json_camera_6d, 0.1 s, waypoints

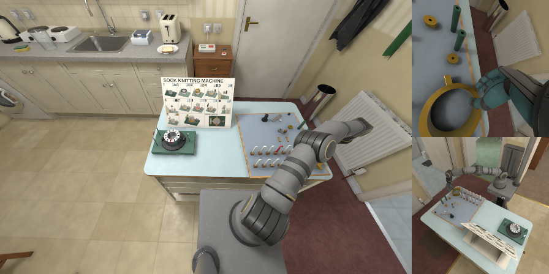R 620 66 738, -31 73 61, 73 -22 64, 25, tips 13 20 104, 18 58 105, 4 58 105. Base. Camera 698, 0 -58 -81
{"arm": {"position": [0.620, 0.066, 0.738], "rotation": [-0.606, -0.647, 0.463, 0.731, -0.223, 0.645], "gripper": 0.025, "thumb": [0.013, 0.020, 0.104], "index": [0.018, 0.058, 0.105], "middle": [0.004, 0.058, 0.105]}, "base": [0.000, 0.000, 0.000]}

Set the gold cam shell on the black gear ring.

{"arm": {"position": [0.618, 0.072, 0.754], "rotation": [-0.606, -0.646, 0.463, 0.731, -0.224, 0.644], "gripper": 0.026, "thumb": [0.013, 0.020, 0.104], "index": [0.018, 0.059, 0.105], "middle": [0.004, 0.059, 0.105]}, "base": [0.000, 0.000, 0.000]}
